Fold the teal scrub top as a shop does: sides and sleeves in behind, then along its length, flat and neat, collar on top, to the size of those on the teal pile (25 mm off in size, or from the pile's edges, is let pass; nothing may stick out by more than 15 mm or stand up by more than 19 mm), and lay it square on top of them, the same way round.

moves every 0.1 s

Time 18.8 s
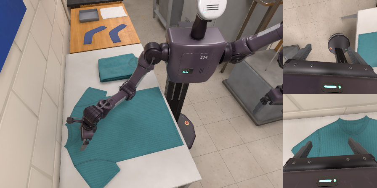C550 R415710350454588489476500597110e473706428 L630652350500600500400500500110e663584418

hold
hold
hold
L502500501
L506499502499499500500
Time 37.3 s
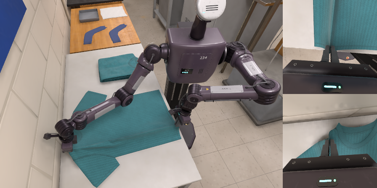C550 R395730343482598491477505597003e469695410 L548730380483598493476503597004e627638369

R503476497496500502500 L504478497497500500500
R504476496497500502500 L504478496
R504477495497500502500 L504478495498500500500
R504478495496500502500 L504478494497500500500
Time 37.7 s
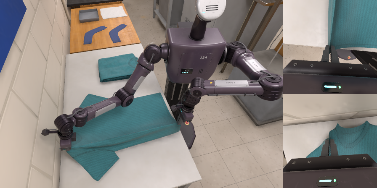C550 R396722341479597487477508597003e470695409 L549722379483598490476506597004e630632370

R505478494496500502500 L504478494497500500500
R505478494496500501500 L505478494
R505477493496500501500 L505478494498500501500
R506477493496500502500 L506479493497500501500e508486504
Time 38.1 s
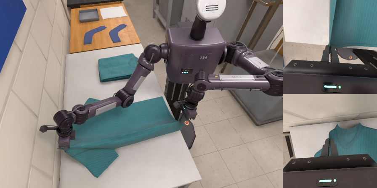C550 R398711337477595481477514596003e471694407 L551711375482597486476510597004e633627371

R506480493497500502500 L505480493e505480506
R505483494497500501500 L505482494498500500500e504477507
R503487496497501501500 L504487496e503485505
R502491497 L502491498499500500500e502494502
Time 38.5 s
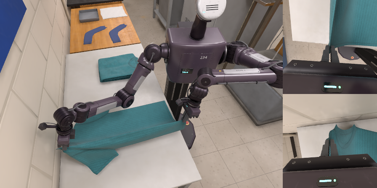C550 R400705335475594477477517596003e471693405 L552704372482597484476512596004e636619374

R502495499 Le500497501
hold
hold
L502499501
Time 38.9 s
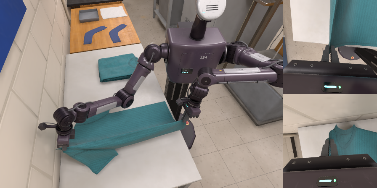C550 R400704334475594477477517596003e471693405 L552704372482597484476512596004e636618374

hold
hold
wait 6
R502496500499500501500 L501496501499500501500
R502492499498500501500 L502493499
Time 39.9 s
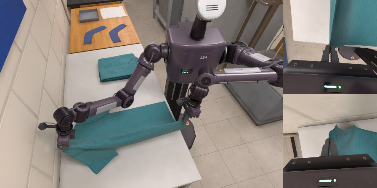C550 R400704334474594477477517596003e471693405 L552703372481597483476512596004e636618374

R503487498497500500500 L503488498499500500500
R504482497497500500500 L504483497498500500500
R504479496497500501500 L505480495497500501500e506484508
R504477495496500501500 L505478495497501501500e507479511
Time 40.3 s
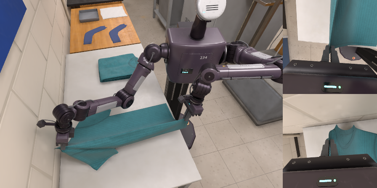C550 R401697332474593473477521595003e471691403 L554697369481596480476515596004e639613376

R504476494495500501500 L505477495498501501500e507482511
R505476494495500501500 L505477494498500501500
R505476494496501501500 L504477494497500501500
R504477494496501501500 L504478494497500501500
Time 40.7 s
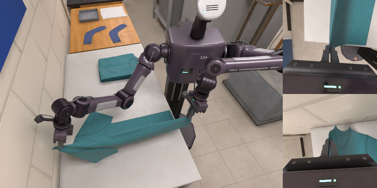C550 R402687329472590467477527594003e471688400 L555687367479595477477518596004e642607381

R504477494495500501500 L505478494497500501500
R505476494495500501500 L505477494
R505476494496500501500 L505477494498500500500e505490508
R504477494496501501500 L505478494497500501500e505485512
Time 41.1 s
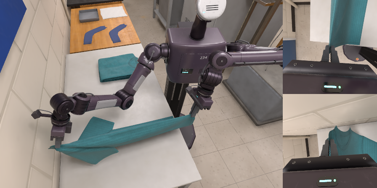C550 R404678326471588462477532592003e470685397 L556678364478594475477520595004e646603384

R504477494495501501500 L504478493497500501500e505483514
R505476494495500501500 L505478493497501501500e505487512
R505476493496500501500 L505477493497501501500
R505477493496500501500 L505477493497500501500
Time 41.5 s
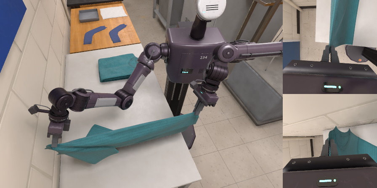C550 R405667322470585456477538590003e470681394 L558667360476592470477525594004e649597390

R504478493495501501500 L505478493497500501500
R504477493495501500500 L505478493497500501500
R505477493495500500500 L505478493497500501500
R505477493495500501500 L505477493497501501500e504494508
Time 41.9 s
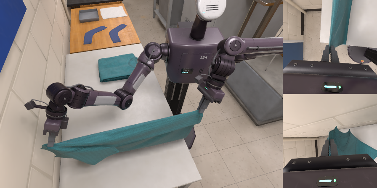C550 R407658318469582451478544587003e470676391 L560658356475591466477528593004e651595393

R505477492495501501500 L505478493497501502500e504491512
R505477493495501500500 L505478493497501502500e503488514
R505477493495501500500 L505478492497501501500e502491511
R505477492495501500500 L505478492497500501500e501495507
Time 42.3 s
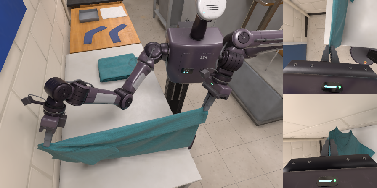C550 R409648314468578446479550584003e470671388 L561648352472589463478531592004e653591398

R505477492496501500500 L505478492497500501500e501497505
R505477492496500501500 L505478492497501502500e501496505
R505477492495500501500 L505478492497501502500
R506478492495501500500 L506478492497501501500
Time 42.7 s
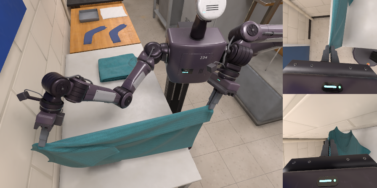C550 R410639310467574441479555581003e470665385 L563639348470586460478535591004e654589401

R505477492495501500500 L506478492497500501500
R504477492495501500500 L505479491497500502500
R505478491495501500500 L505478491497501502500
R506478491495501501500 L505478491497501501500
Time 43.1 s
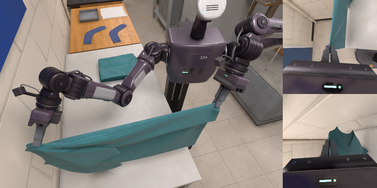C550 R412629306467570437481560577003e471659383 L564629343467584457478538590004e654588403

R506477492495501501500 L506478492497500501500
R505478492495500500500 L505479492497500501500
R504479492496500500500 L504480492497501501500
R504482493496501501500 L504483493497501501500
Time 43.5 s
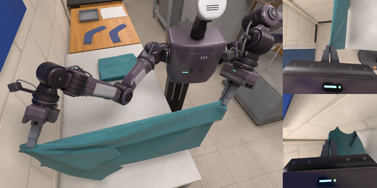C550 R413620301466566433481565574003e471653381 L566620339466582454478541589004e653586405

R504487496 L504488495e498497503
R503491498498500500500 L503492498499500501500
R502494500 L502495500
hold
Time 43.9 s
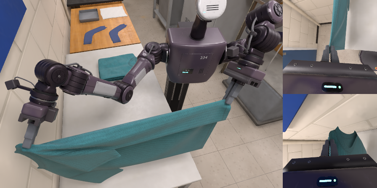C550 R414617299465564431482567572003e472650381 L567617337465581453478542588004e653585406

L502499502499500500500
hold
hold
hold
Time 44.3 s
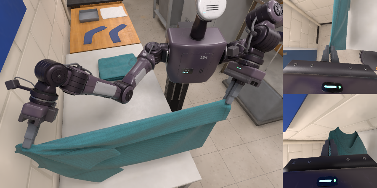C550 R414617299466564431482567572003e472650381 L567617337465580452478543588004e653585406

hold
hold
R502499502 L501499501
hold
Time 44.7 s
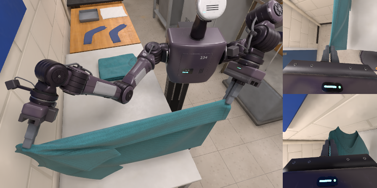C550 R414617299466564431482567572003e472650381 L567616337465580452478543588004e653585406

hold
hold
hold
hold
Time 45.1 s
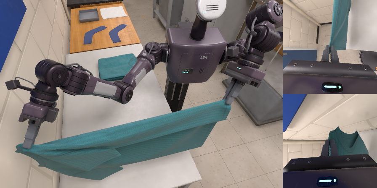C550 R414617299466564431482567572003e472650381 L567617337465581452478543588004e653585406

hold
hold
hold
hold
hold
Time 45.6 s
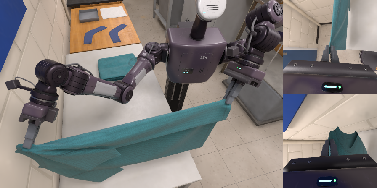C550 R414617299466564431482567572003e472650381 L567617337465580452478543588004e653585406

hold
hold
hold
hold
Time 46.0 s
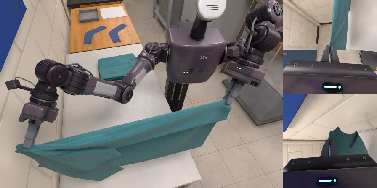C550 R414617299466564431482567572003e472650381 L567617337465580452478543588004e653585406

hold
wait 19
R500499504 L501500504
R499501506 L499502507501500500500
R497503509 L497504510
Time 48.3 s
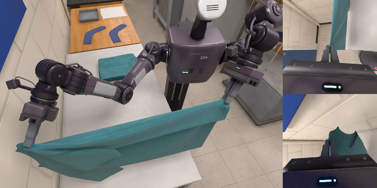C550 R414617301466564431482567572003e472651381 L566617338465581453478542588004e653585406

R495504512501500501500 L496505512502499499500
R494506515 L495506514502499499500
R493507516501501500500 L494508516502499499500
R494508515502501500500 L496509517502499499500
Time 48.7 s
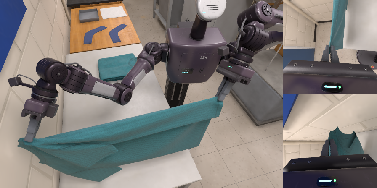C550 R410621306465565433482566573003e470655382 L563621344467583455478539589004e652585406

R495508515 L496509516502499499500
R497509515501500501500 L497509515503499498500
R497509515502500501500 L497510515503500498500e494495504
R496510514502500500500 L497511515502500498500e495493509
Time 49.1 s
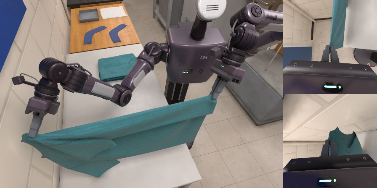C550 R408625312464567435481563575003e469660384 L561626350470586458478536590004e651584406

R497510514502500500500 L498511515502499498500e495495504
R498510514 L498511515503499498500e495498499
R498512514502500501500 L498513514503499498500
R498513513 L498513513502499498500
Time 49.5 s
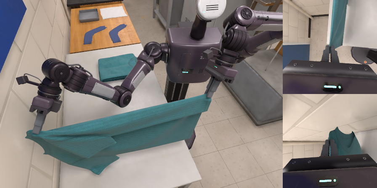C550 R407631318464568436481561577003e469665386 L560631356473588461478534591004e649582408

R498512513502500500500 L498513513502499498500
R498512513502500500500 L498513514503499498500
R497513513502500500500 L498513514503499498500
R498513513502500500500 L498513513502499498500
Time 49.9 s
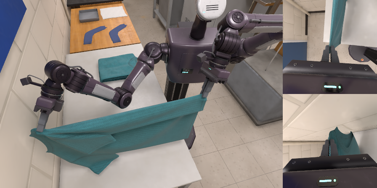C550 R405637323465570438481559578003e469670388 L558637361477590464477531592004e647582406

R498513513502500501500 L498514513502499498500
R498513513502500501500 L498514513503499498500
R498513513502500500500 L498513514503500498500
R498512513502500500500 L499512514502500498500
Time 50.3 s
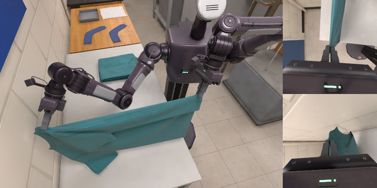C550 R404643328464572440480557580003e470675391 L557643366480592467477528593004e645583404

R498512514 L499512514502499498500
R498512514502500501500 L498513514502499498500e493500497
R498512514 L498513513502499499500e493500497
R498512514502500500500 L498513513502500499500e494501496
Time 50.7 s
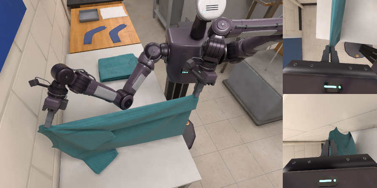C550 R402650334464573442480555581003e470680393 L555650372483594470477526594004e642583403

R498512513502499500500 L498513514502500499500
R498512513502500500500 L499513514502499498500
R498512513502500500500 L499512514502499498500
R498512514502500501500 L498512514502500498500
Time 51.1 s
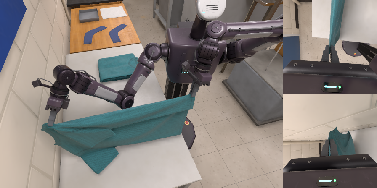C550 R401656340465575444479552583003e471684395 L554656378486595472477524594004e640583401

R498512514502500501500 L498513514502500499500
R498512514502500500500 L498513514502500499500
R498512513502500500500 L498512514502500498500
R498512513502500501500e505507503 L498512514502499498500
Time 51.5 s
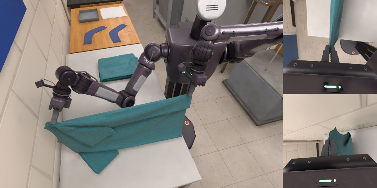C550 R400662345464576446479549584003e472688398 L553662383489596475477522595004e636584399

R498512513502500501500e506506501 L498512513502499499500
R498510512 L499512512502500499500
R499509511501500500500 L500510511502500499500
R500506509 L500507509
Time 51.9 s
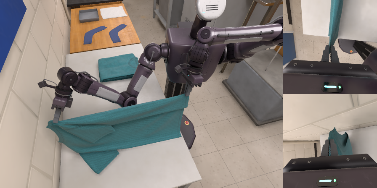C550 R398667350464577448479548585003e475691399 L552667388490597478477519595004e633585397

R500504506501500500500e502500499 L500504506501500499500
R500501503
L501500502
hold
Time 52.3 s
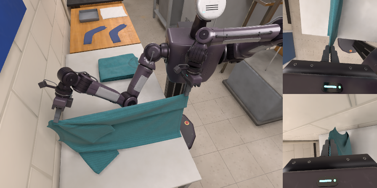C550 R398668351464578448479547586003e476691398 L551668388491597479477519595004e631585396

hold
hold
hold
hold
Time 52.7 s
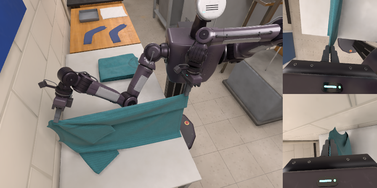C550 R398668351464578448479547586003e476691398 L551668389491597479477519595004e631585396

hold
hold
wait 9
L501499500
R502499500 L502499499 B499500500
